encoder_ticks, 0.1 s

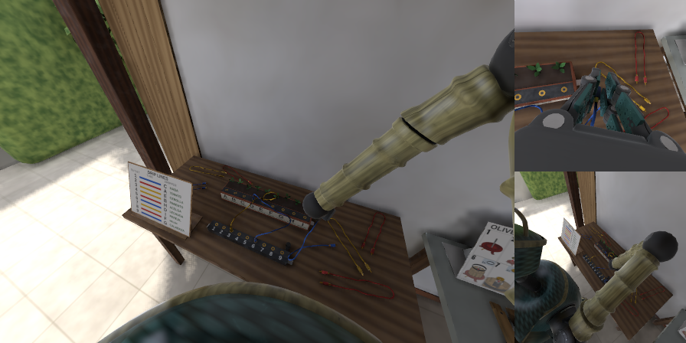R joints 126 1 29 125 -121 -56 -25, 660 -76 226, 58 -28 -76, -44 -90 0, 12. Torso joints 807. Base. Head 23 42. Camera 127 32 863, 69 29 -66, 39 -92 0
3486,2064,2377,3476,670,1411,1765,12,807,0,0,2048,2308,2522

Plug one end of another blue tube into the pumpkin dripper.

3532,2096,2417,3426,890,1499,1596,0,808,0,0,2048,2308,2522
